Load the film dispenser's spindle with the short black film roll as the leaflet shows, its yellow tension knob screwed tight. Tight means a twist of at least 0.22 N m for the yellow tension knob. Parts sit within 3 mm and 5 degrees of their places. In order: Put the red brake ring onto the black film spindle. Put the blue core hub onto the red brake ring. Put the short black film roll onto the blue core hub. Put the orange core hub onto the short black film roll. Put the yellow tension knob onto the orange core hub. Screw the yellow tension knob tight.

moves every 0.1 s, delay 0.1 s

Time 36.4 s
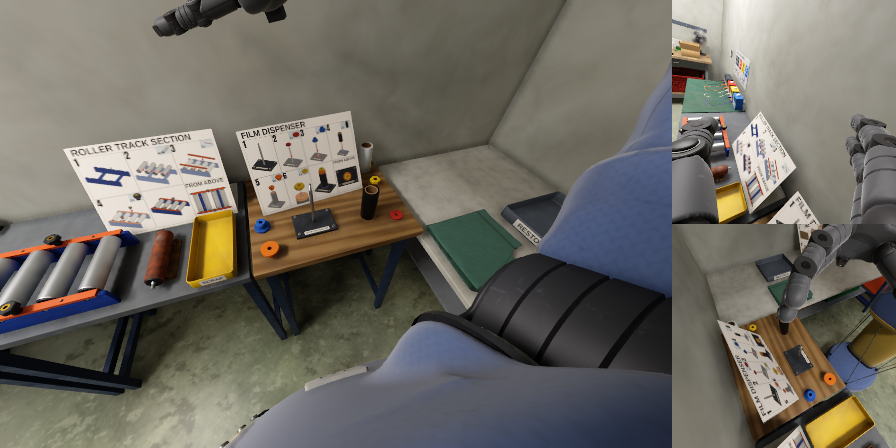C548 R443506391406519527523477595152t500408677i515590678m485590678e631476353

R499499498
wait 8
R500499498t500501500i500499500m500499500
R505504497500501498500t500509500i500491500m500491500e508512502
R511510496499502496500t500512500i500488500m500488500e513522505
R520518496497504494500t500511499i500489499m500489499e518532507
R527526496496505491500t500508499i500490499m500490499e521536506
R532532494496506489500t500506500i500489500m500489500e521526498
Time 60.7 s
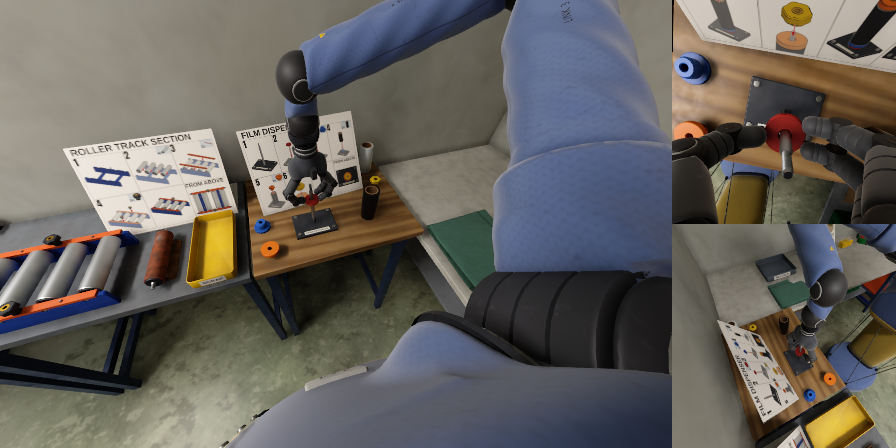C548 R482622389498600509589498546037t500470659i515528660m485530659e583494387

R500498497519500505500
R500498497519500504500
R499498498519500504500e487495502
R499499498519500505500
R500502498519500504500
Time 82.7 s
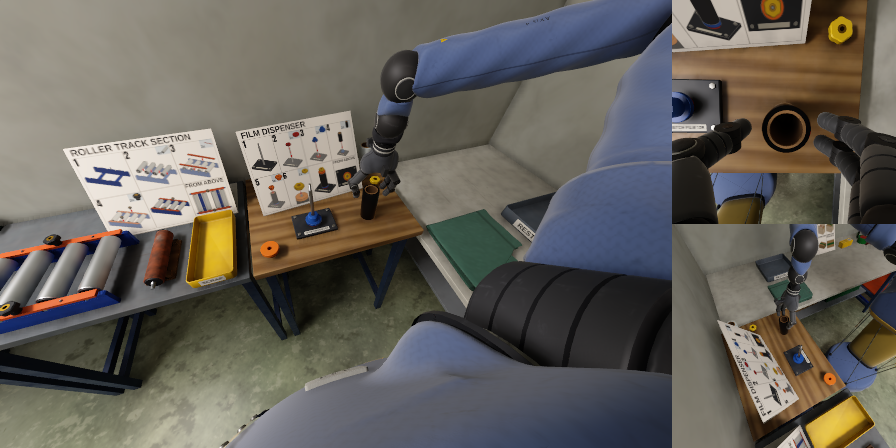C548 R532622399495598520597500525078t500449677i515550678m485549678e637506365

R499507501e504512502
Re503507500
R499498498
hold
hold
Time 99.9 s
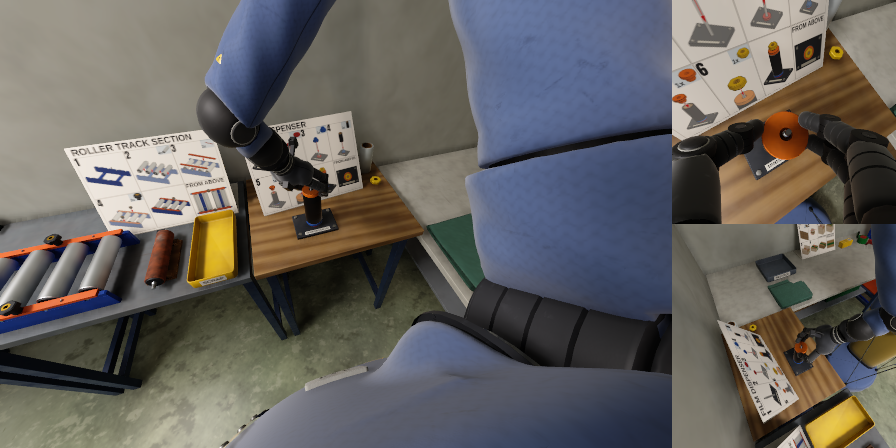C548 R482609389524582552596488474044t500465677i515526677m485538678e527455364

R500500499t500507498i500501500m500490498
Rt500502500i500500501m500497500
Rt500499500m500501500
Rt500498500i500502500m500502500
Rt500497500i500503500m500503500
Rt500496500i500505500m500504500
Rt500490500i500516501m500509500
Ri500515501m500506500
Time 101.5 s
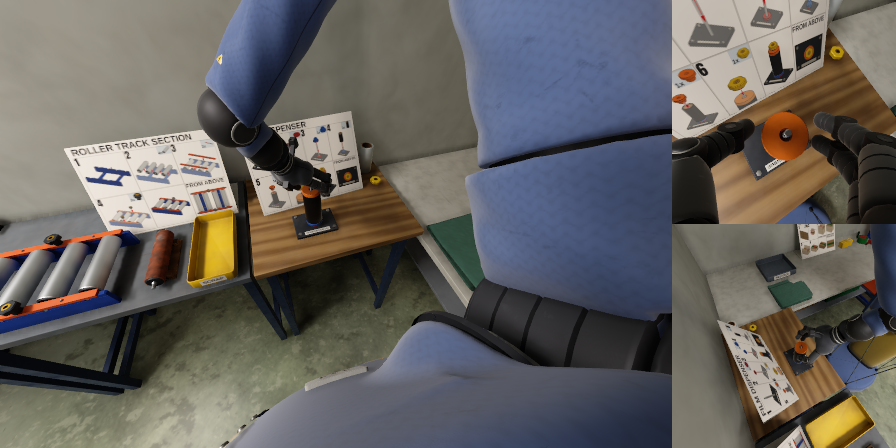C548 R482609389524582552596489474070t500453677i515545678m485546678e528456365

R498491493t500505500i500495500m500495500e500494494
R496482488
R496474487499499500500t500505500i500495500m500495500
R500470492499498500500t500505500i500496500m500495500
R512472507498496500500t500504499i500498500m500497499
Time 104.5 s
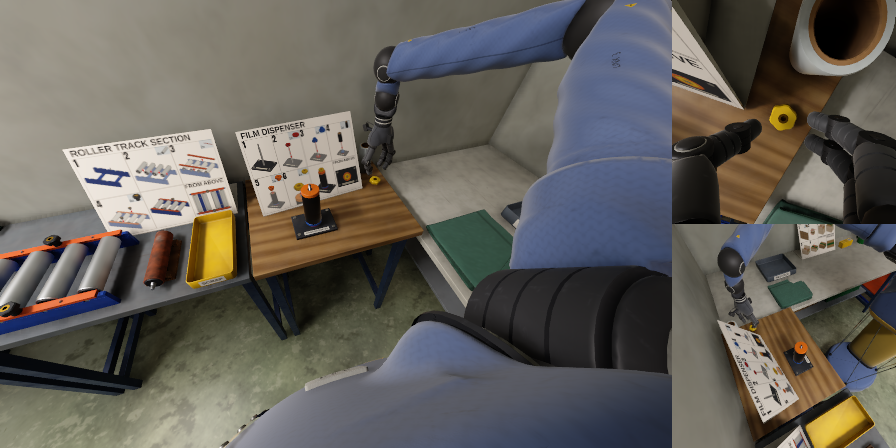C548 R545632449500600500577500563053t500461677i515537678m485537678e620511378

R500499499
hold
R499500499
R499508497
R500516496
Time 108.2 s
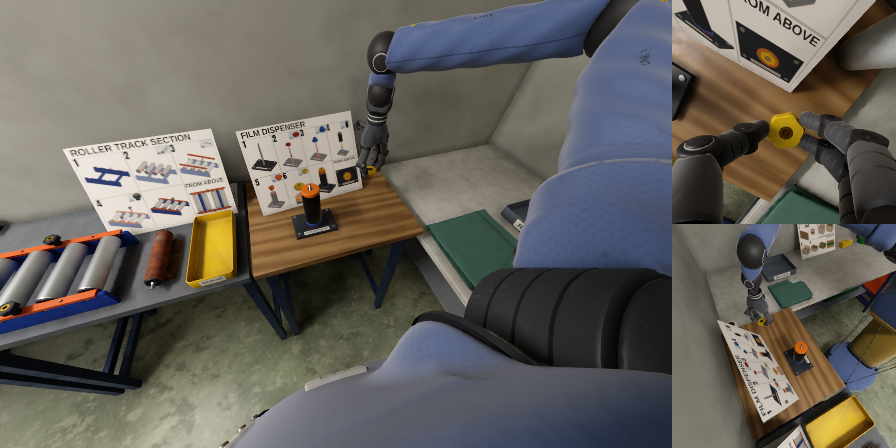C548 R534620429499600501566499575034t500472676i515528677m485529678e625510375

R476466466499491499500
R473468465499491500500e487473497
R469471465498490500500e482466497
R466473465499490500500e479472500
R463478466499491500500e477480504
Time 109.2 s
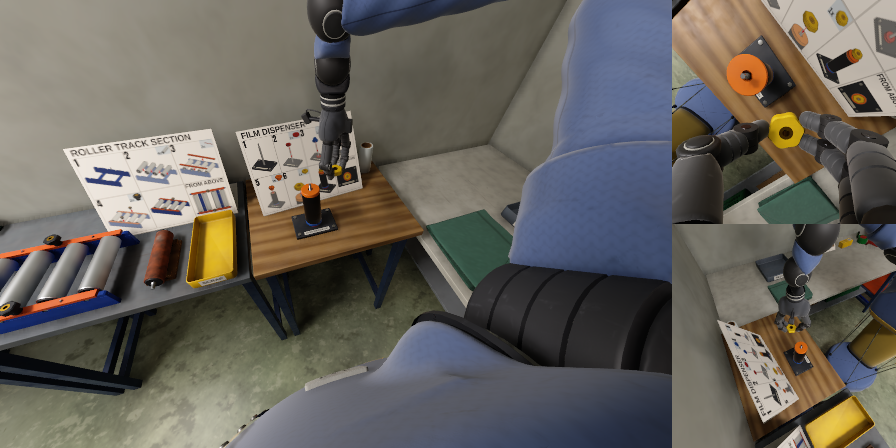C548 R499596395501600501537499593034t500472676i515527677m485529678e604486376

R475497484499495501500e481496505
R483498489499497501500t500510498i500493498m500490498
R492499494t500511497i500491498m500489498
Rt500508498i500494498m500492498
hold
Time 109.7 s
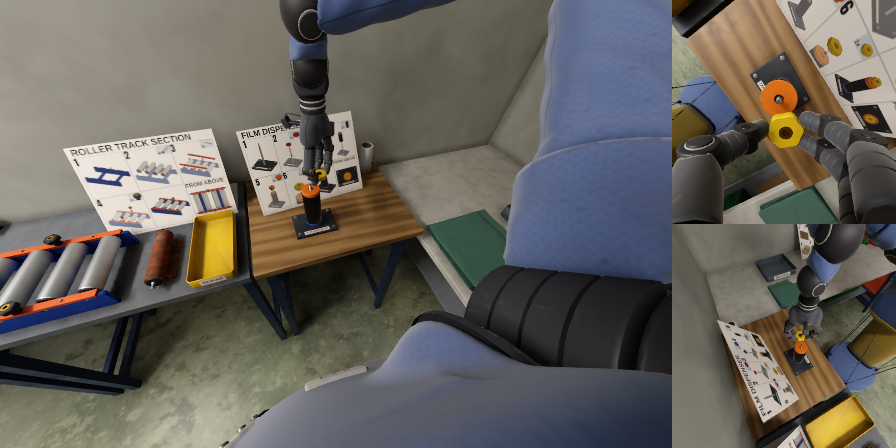C548 R490595389500600500531500595034t500471676i515527677m485529678e594482378

hold
R492499498
R485500497
R482502497
R484502498
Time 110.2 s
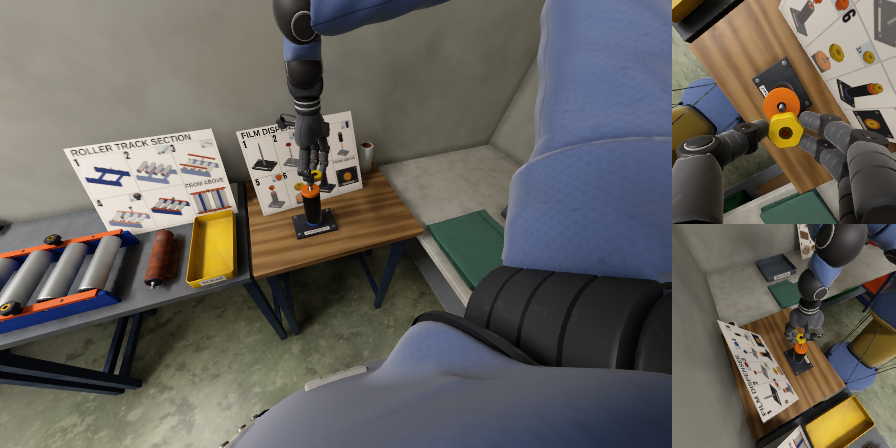C548 R486596389500600500531500595034t500471676i515527677m485529678e591482379

R489503498
R495504498
R499503498
hold
hold
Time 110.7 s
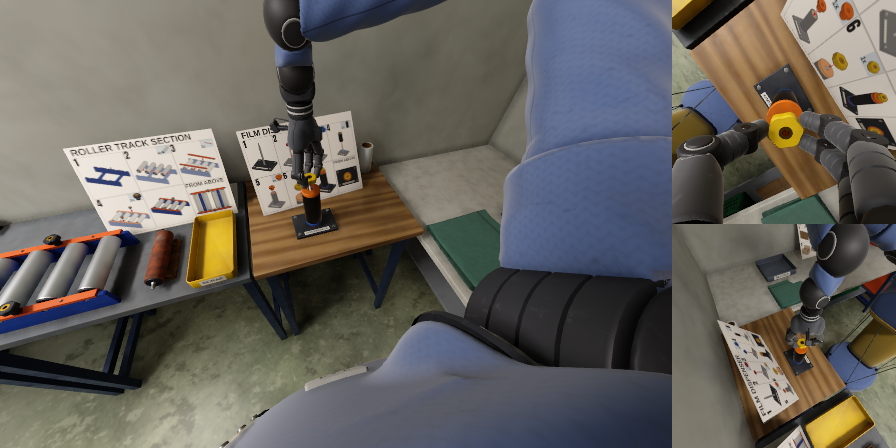C548 R482598388500600500531500595034t500471676i515527677m485529678e586483381

hold
R499500499
R499502499
R500504499
R500504498
R499504498
R499504498
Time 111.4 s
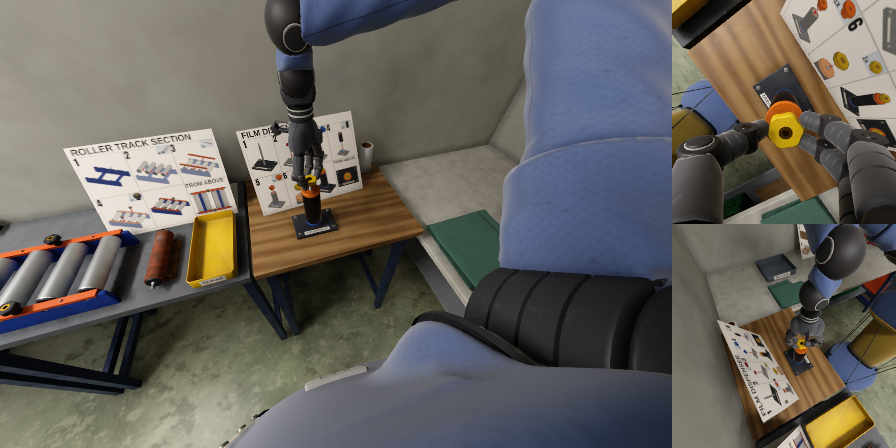C548 R482600389500600500531500595034t500471676i515527677m485529678e586484382

R499505499
R499505499
R499504499
R499504498
R499505498t500511497i500494499m500491498
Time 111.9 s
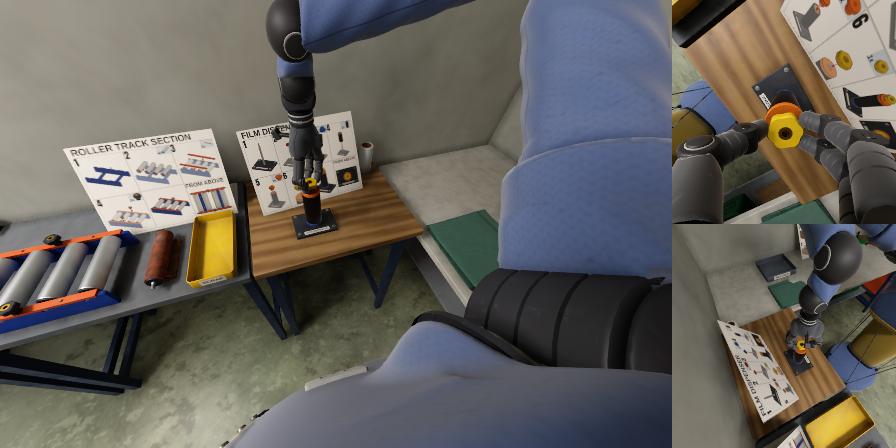C548 R482603389500600500531500595034t500471676i515527677m485528678e586486383

R499498499t500511497
Ri500493499
hold
hold
hold
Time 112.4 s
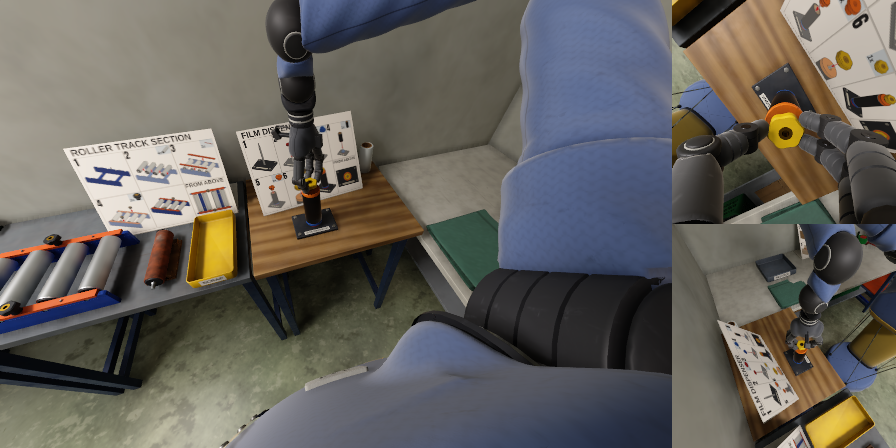C548 R482603389500600500531500595034t500471676i515527677m485529678e586486383

R499499499500514500500t500513496i500492498m500490497
R499499499500529500500m500489497
R499499499500539500500e502505502
R498499499500545500500
R498499499501549500500
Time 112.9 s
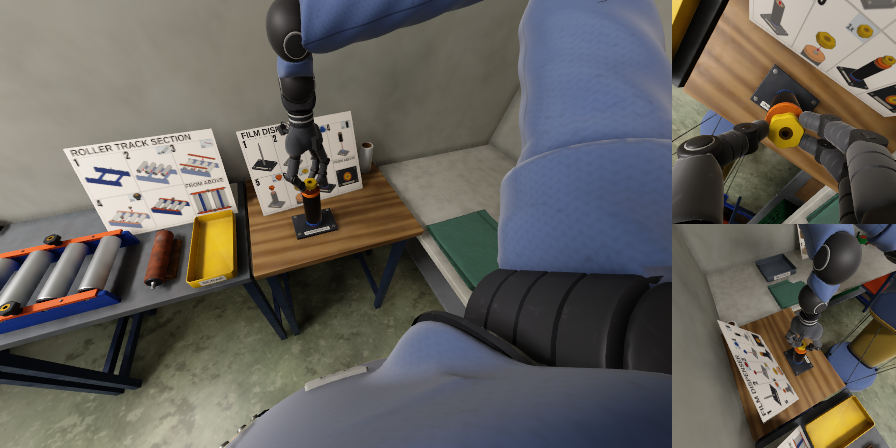C548 R482603389500600499569500572034t500472676i515527677m485529678e586487383

R499499499501549500500
R499499499500549500500e503508503
R499499499500549500500
R499499499500549500500e503508503
R499499499500549500500
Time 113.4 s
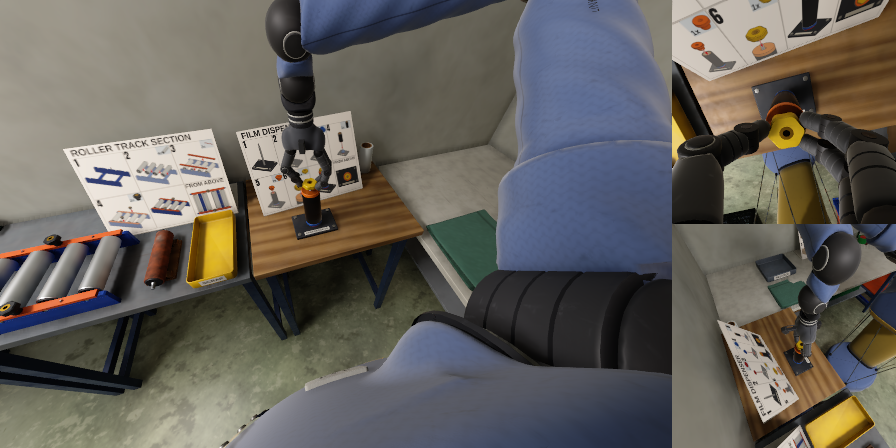C548 R482603389500600500599500490034t500472676i515528678m485529678e586491385

R499499499500549500500e503509503
R499499499500549500500
R499499498500548500500e503507502
R498499498501547500500
R498499498501547500500e500493497
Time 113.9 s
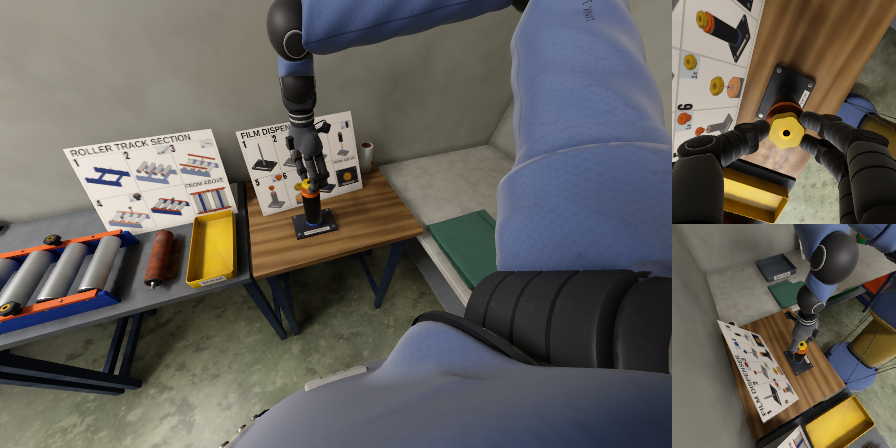C548 R482603390500600500553500415034t500472676i515528678m485529678e587494386

R498499498500547501500e501490495
R498499498500547500500
R498499499500548500500e503506502
R498499499500548500500
R498499498501549500500
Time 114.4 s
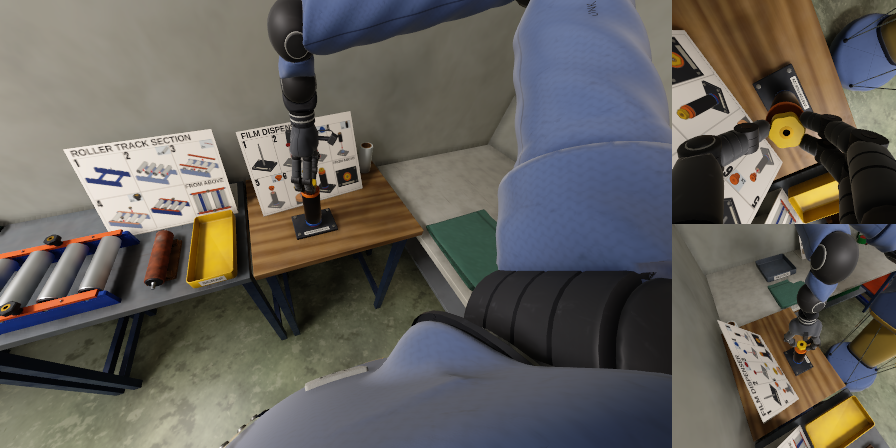C548 R483603390500600500469500405034t500472676i515528678m485529678e587492386

R498499498501549500500e503507502
R497499499501547500500
R497499499500546500500e500491496
R498499499500546501500e500488494
R498499499501547500500
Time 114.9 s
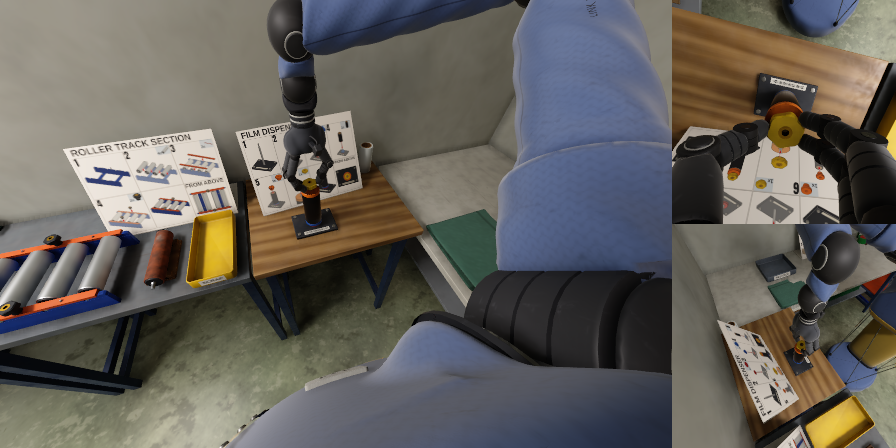C548 R483603389500600500407500464034t500471676i515527677m485528678e587493386

R498499499501549500500
R498499499500549501500e503508502
R498499499500549501500
R498499499500549500500
R498499499500547500500e500500500
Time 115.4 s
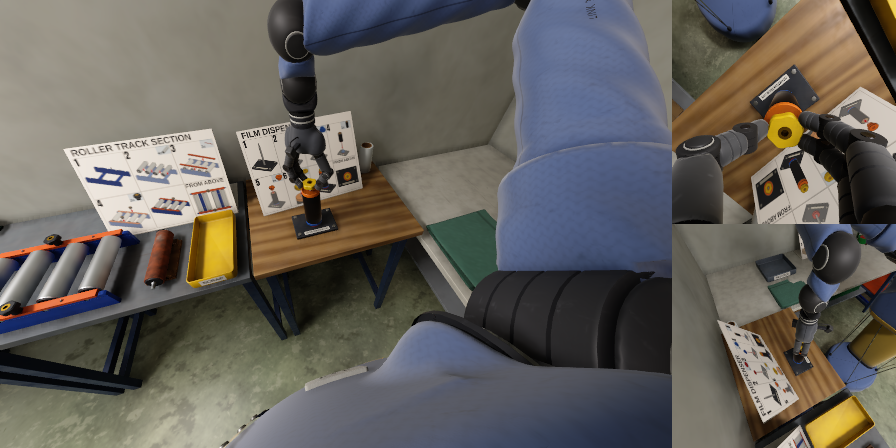C548 R483603389500600500414500551034t500471676i515526677m485527678e588493386

R498499499501541500500e497480492
R499499499501530500500e495474489
R499499499500516500500
hold
hold
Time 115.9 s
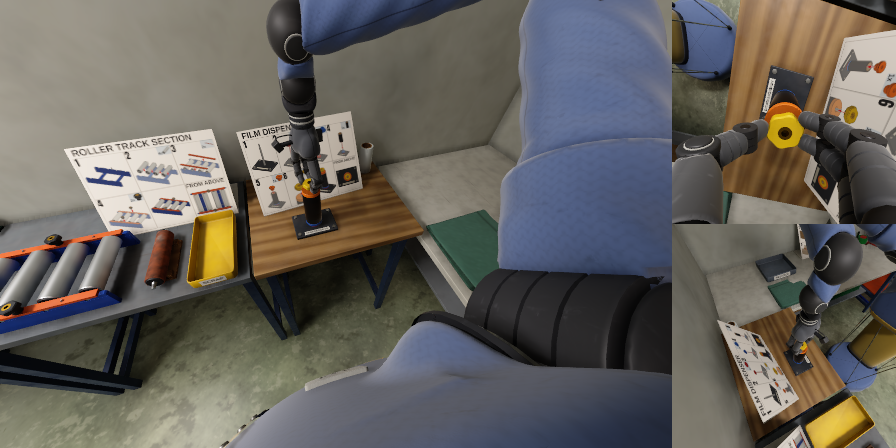C548 R483603389500600500453501588034t500471676i515526677m485528678e586487384

R500499499500500500500
hold
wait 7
Rt500508498i500496499m500495499
R499499499501499500500t500501500i500499500m500499500
Rt500499500i500501500m500501500
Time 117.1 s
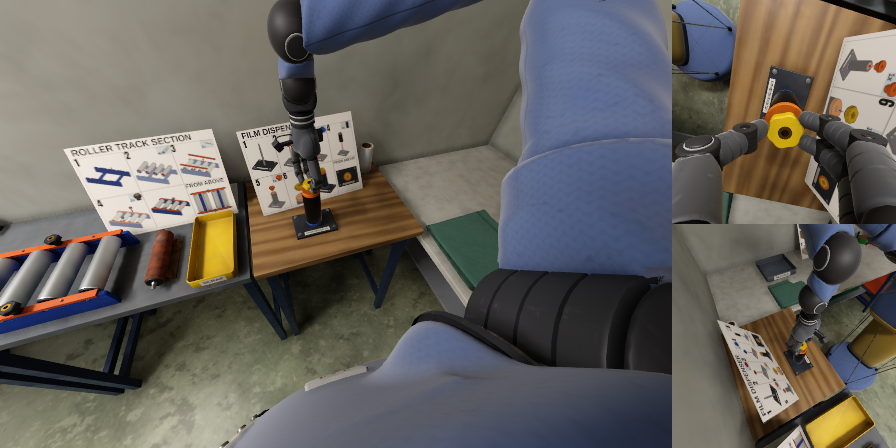C548 R483603389500600499453501588034t500470677i515527677m485528678e586487383

Rt500498500i500503500m500503500
Rt500497500i500504500m500504500
R500499498500497500500t500493500i500508500m500507500
R500499498500486500500t500493500m500506500
R500498498500473500500t500496500
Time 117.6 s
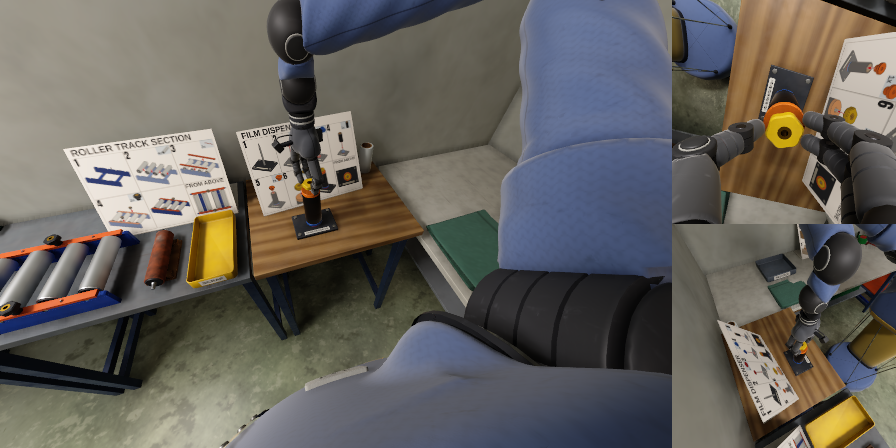C548 R483603389500600500448500586047t500464677i515533678m485534678e586487383

R500498499500463500500i500503501m500502500e500496498
R500499499500456500500
R499499499500453500500i500501500e500495497
R500499499500453500500
R500498500500453500500e500495497
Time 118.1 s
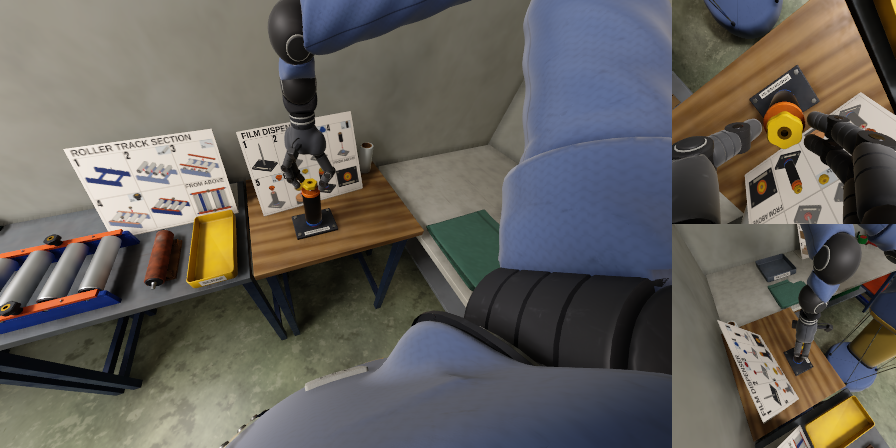C548 R483603389500600500404500527053t500461677i515537678m485536678e586484382

R499498500500453500500
R499499499500453500500e499495498
R499499499500453500500
R499498499500453500500e499494497
R499498499500452500500
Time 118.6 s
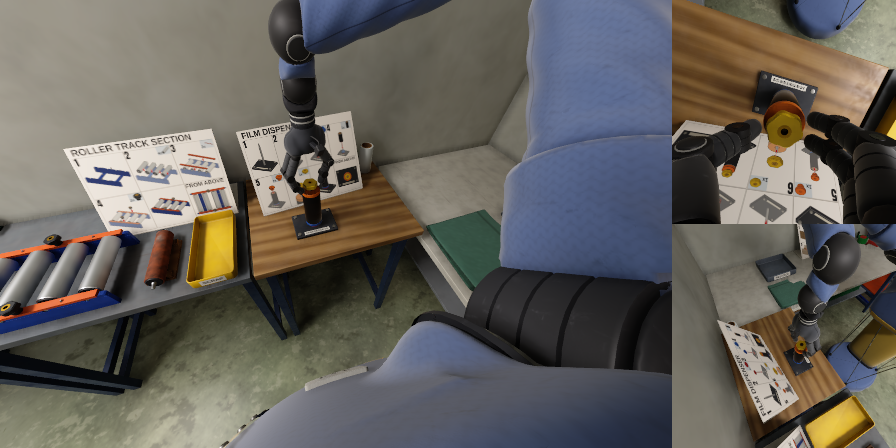C548 R483603389500600500418500443053t500461677i515537678m485537678e585481380

R499498499500451500500e499494497
R499499499500451500500
R499499499500451500500e498494497
R499499499500451500500
R498498498500451501500e498494497
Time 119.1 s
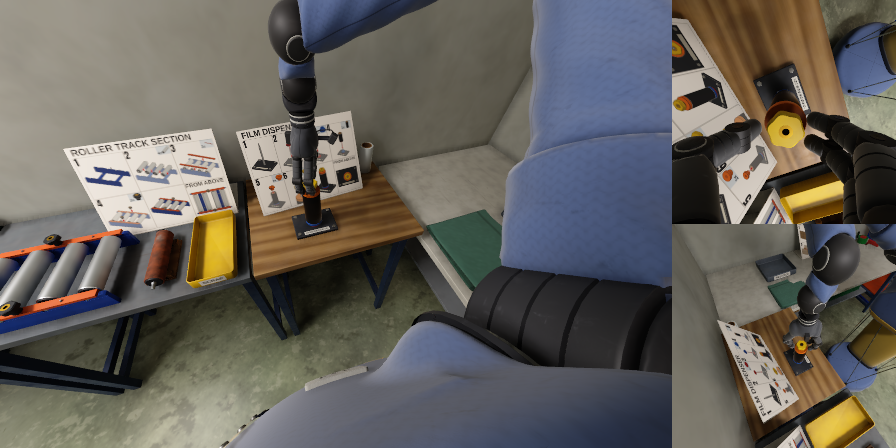C548 R483603390500600500495500400053t500461677i515537678m485537678e583477378

R499499498500451501500
R499498498501451500500e497493496
R499499498501451500500
R499498498500451500500e497493496
R499498498500451500500
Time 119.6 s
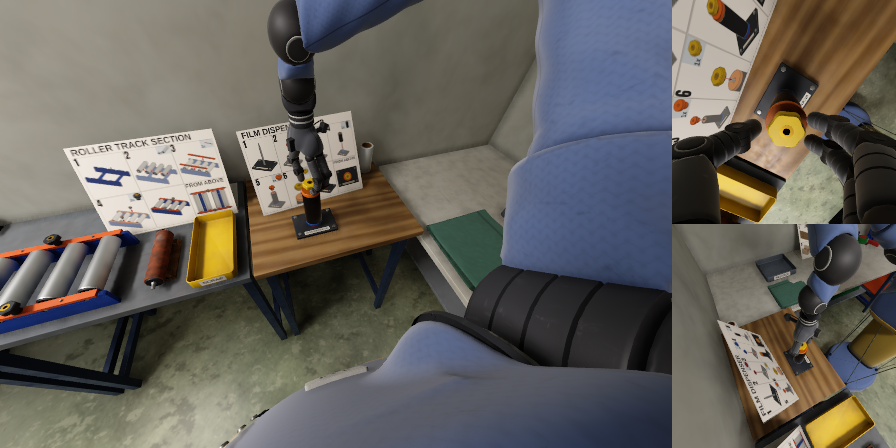C548 R482603389500600500576500435053t500461677i515537678m485537678e581472376

R499498498500450500500e496492496
R500499498500451500500
R500498498500451500500e497493496
R500499497500451500500
R499499497500451500500e496492495
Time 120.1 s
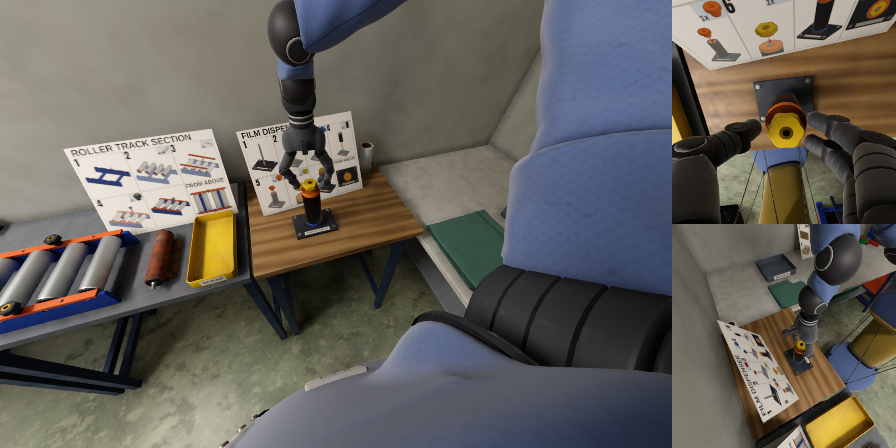C548 R482603389500600500598500522053t500461677i515537678m485537678e579468373

R500499498500450500500
R500498498500450500500e496492495
R500498498499453500500e500499500
R500499498499460500500e509517511
R500499499500470500500e515527516
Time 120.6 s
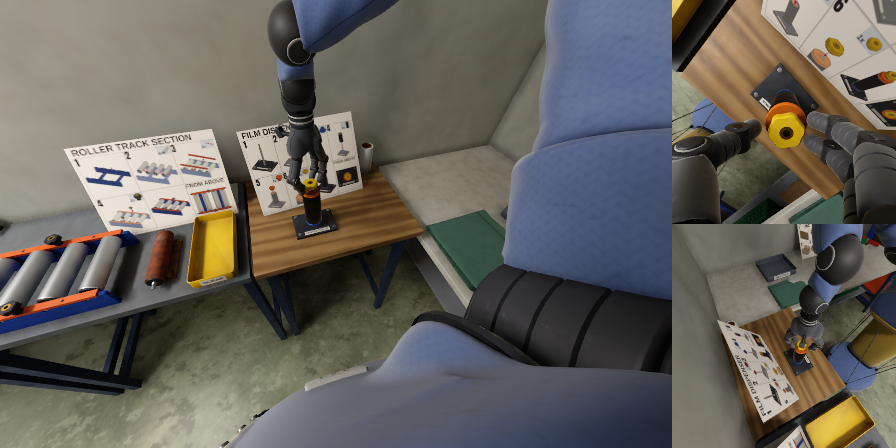C548 R482603389500600500544500590053t500461677i515537678m485537678e577463371

R501499499500484500500
hold
R498498498
hold
Rt500507500i500494500m500493500
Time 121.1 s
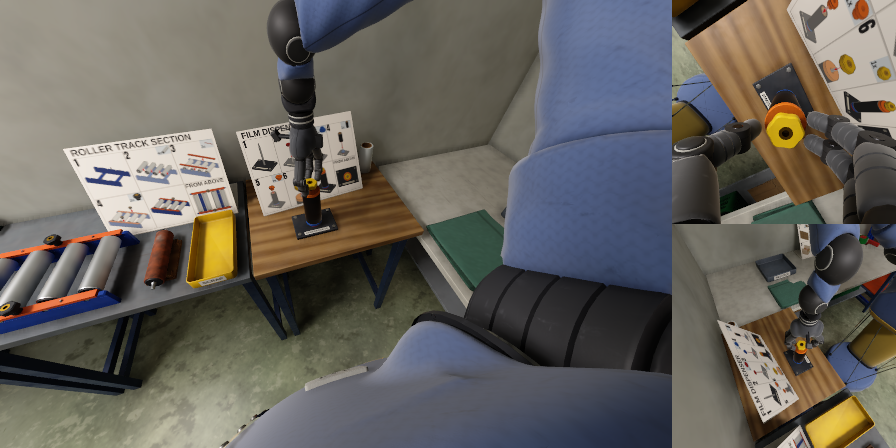C548 R482603389500600499524500597053t500461677i515537678m485537678e580469375

Rt500505500i500497500m500497500e506509505
Rt500505499i500497500m500497500e507514508
R500499499500501500500t500505500i500496500m500495500e507514508
Rt500505500e505511506
R499499498501501500500t500499500i500496500m500495500
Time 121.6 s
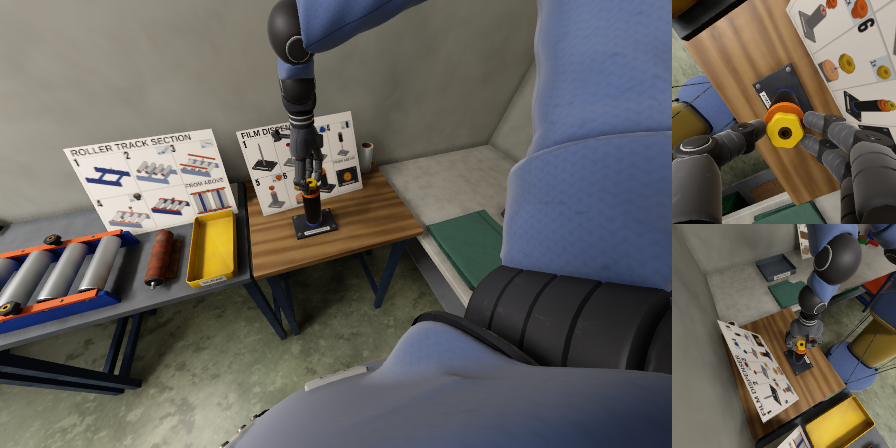C548 R482603389500600499525501597040t500469677i515531678m485530678e582473377

R499499498501506500500t500499500i500496500m500499500
R499499499500517500500i500496500
R499499499500530500500t500503499i500499500m500497499
R499499498500541500500t500508498i500496499m500493498e503509505
R499499498500547500500t500512497i500493498m500490497
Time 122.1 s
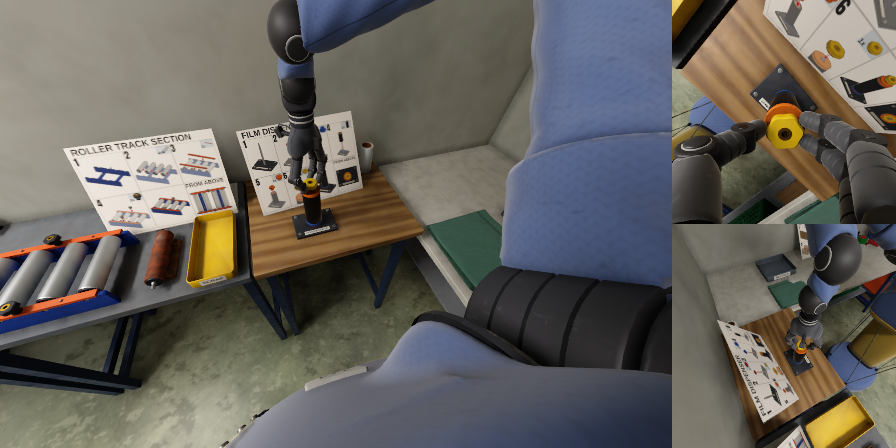C548 R482603389500600500555500584037t500469676i515528678m485530678e583476378

R499498499500549500500t500511497i500492498m500490498
R499498499500550500500t500510497i500491497m500489497e503509504
R499498499500550500500
R499498498500549500500t500510497
R499498499500549499500m500489497e502509505
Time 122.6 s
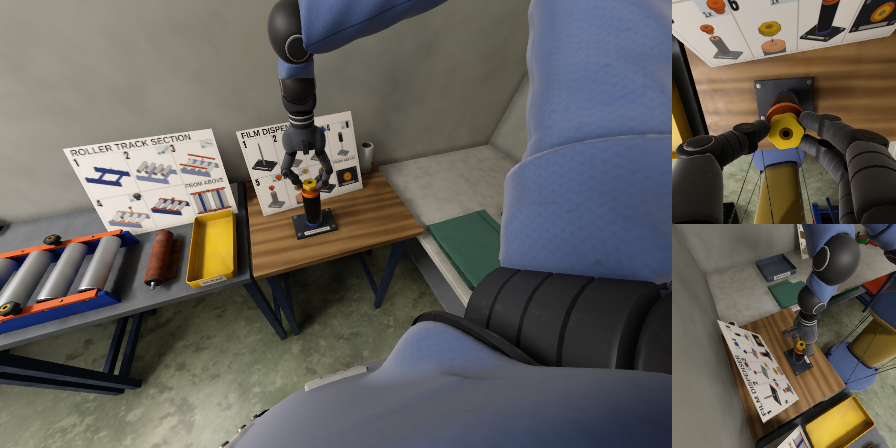C548 R482604389499600499600501507034t500472676i515527678m485529678e584480380

R499498499500549499500
R499498498501548500500e503507503
R499498498501546500500e503504501
R499498498500546500500e500500500
R499498498500548500500
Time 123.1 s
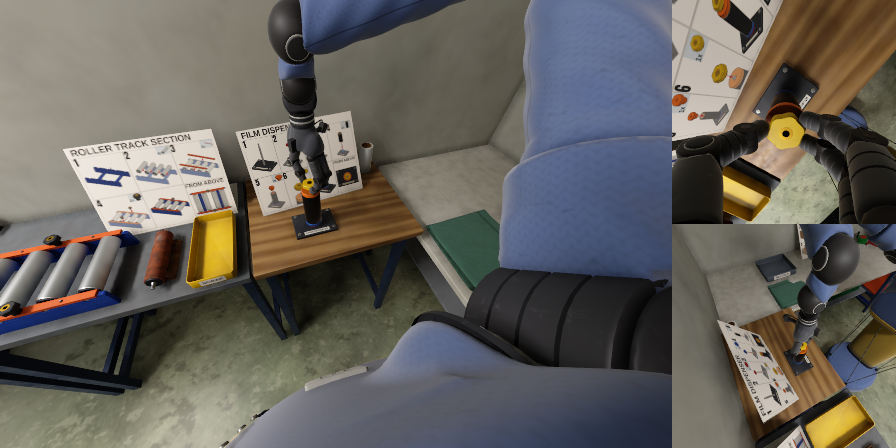C548 R482604389500600500568500427034t500471676i515527678m485529678e585483381

R498498498500549500500e502506503
R498498498500549500500
R498498498500549500500e502508503
R498498498500549500500
R498498498500549500500e502508503
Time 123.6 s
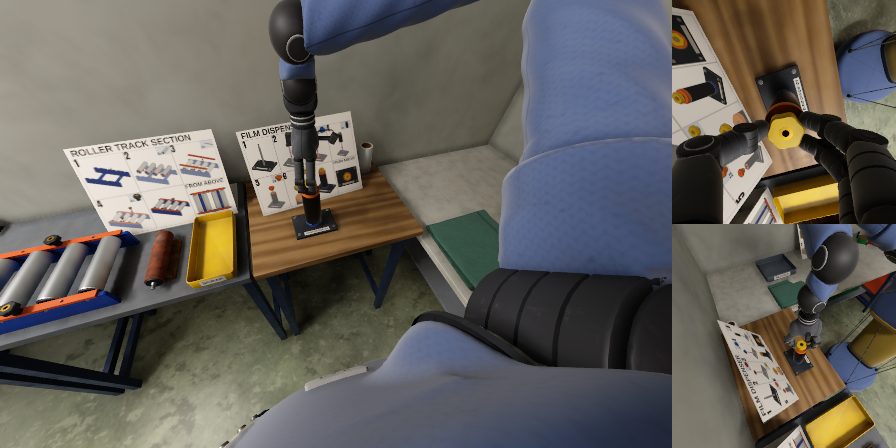C548 R483604389500600500484500401034t500471676i515527677m485528678e586486382

R498498499500548500500
R498498499500547500500
R498498499500547500500e503507503
R498498499500547500500
R498498499500547500500e502506502
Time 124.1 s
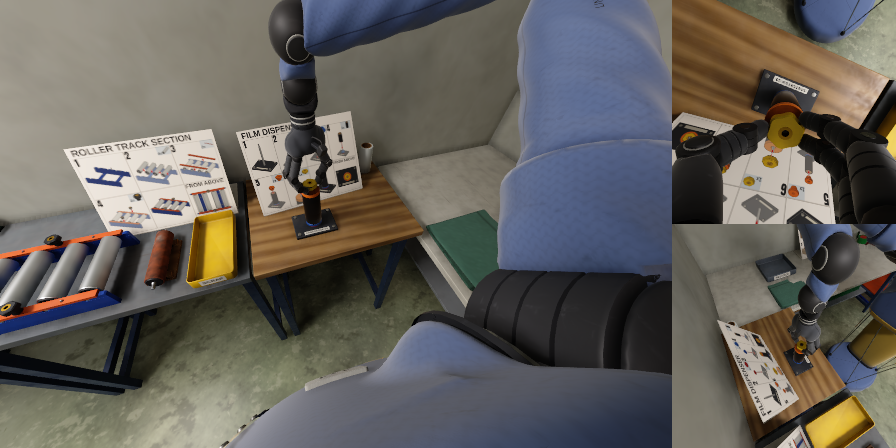C548 R483604389500600500413500450034t500471676i515527677m485528678e587489384

R498498499500548500500
R498498499501548500500
R499498499501547500500e503507502
R499498499500547500500
R498498499500547500500e503506502
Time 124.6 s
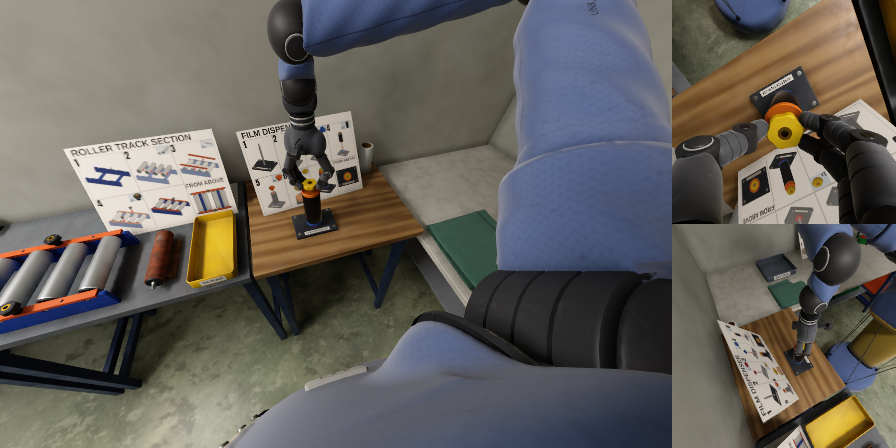C548 R483604389500600500406500535034t500470676i515526677m485527678e587492385

R499498499500545500500e501500500
R499498499501540500500e498483493
R499498499501530500500e498482492
R499498499501515500500
R500498499500505501500
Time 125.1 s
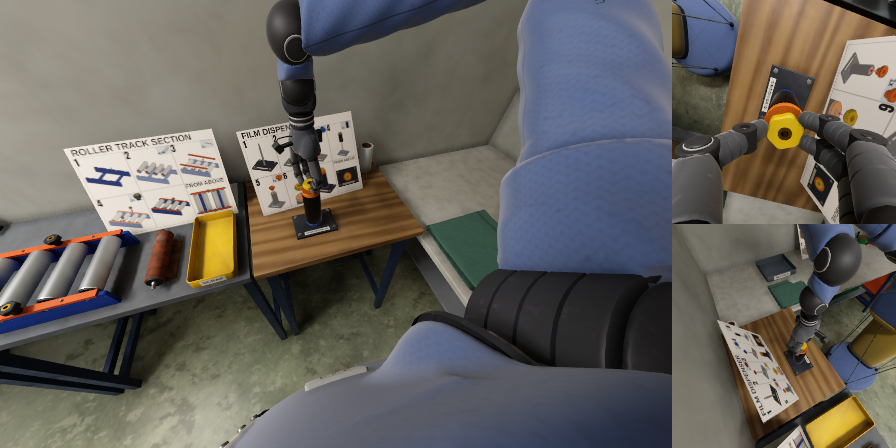C548 R483604389501600500451500587034t500470676i515526677m485527678e586487384

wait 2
Rt500507498i500496499m500495499
Rt500501500i500499500m500499500
R499498498500499500500t500499500i500501500m500501500
Rt500498500i500502500m500502500
Rt500497500i500503500m500503500
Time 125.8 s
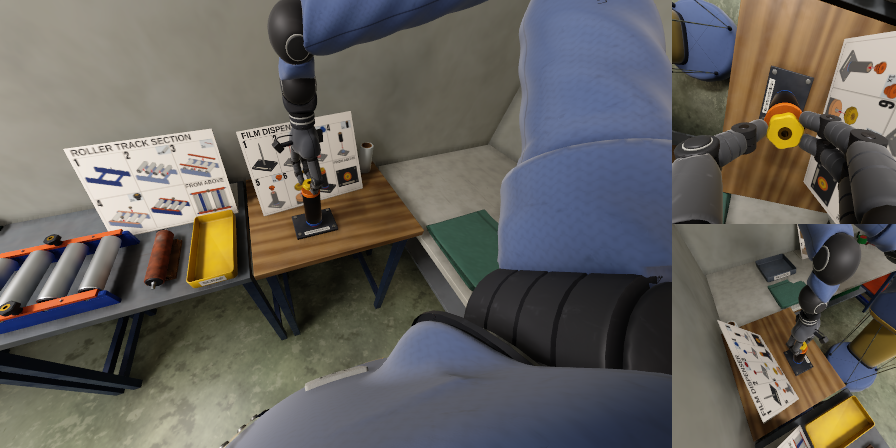C548 R483604388500600500452500588037t500469676i515528678m485529678e587488384

R499498498501497500500t500494500i500507500m500507500
R499498499501486500500t500494500i500508500m500507500
R500499499500474500500e500497499
R500499499500463500500
R500498499500456500500e500495497
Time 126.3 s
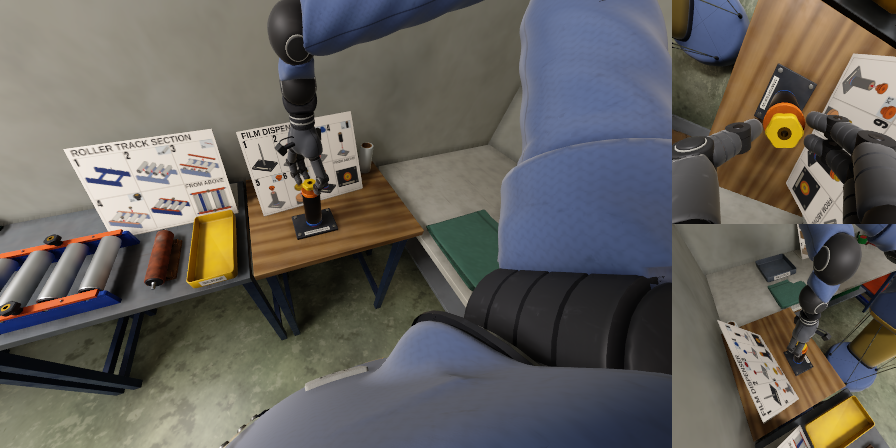C548 R483604389500600500430500571052t500462677i515536678m485537678e586487383

R500499499500453500500
R500499499500453500500e499496498
R500499500500453500500
R499498500500453500500e499494497
R499498499500453500500
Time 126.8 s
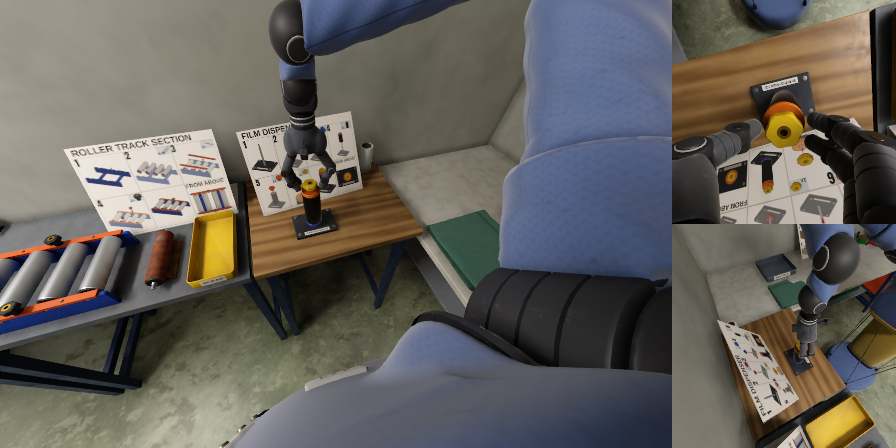C548 R483604389500600500400500492053t500462677i515537678m485537678e586484382

R499498499501453500500
R499499499501453500500e499495498
R499499499500452500500
R499498499500451500500e498494497
R499499499500451500500
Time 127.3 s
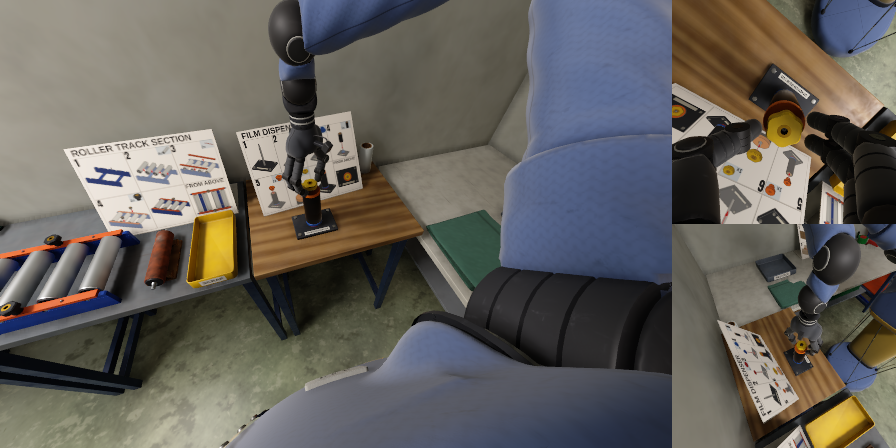C548 R483604389500600500444500417053t500462677i515537678m485537678e584480380

R499498499500451500500e498493496
R499499499500451500500
R499498498500451500500e497493497
R499498498500451500500
R499498498500451500500e497494497
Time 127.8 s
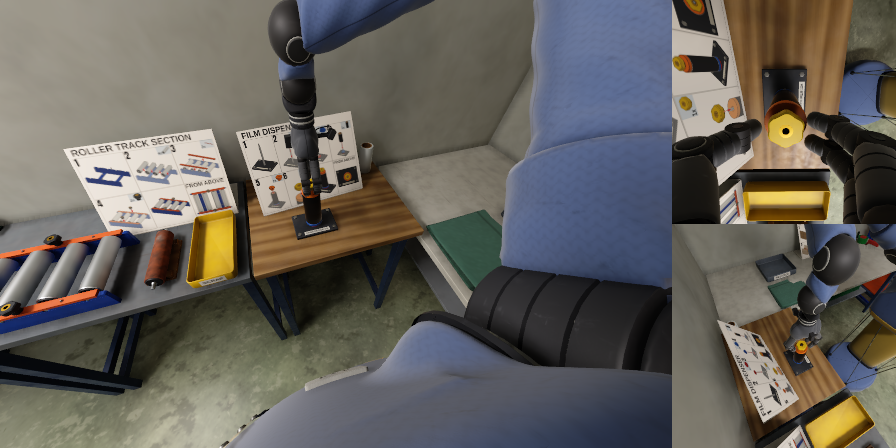C548 R482604389500600500532500405053t500462677i515537678m485537678e583476378

R499499498500451500500
R498499498500451501500e497493496
R499499498500450501500
R499498498500450500500
R500499498500451500500e496493496
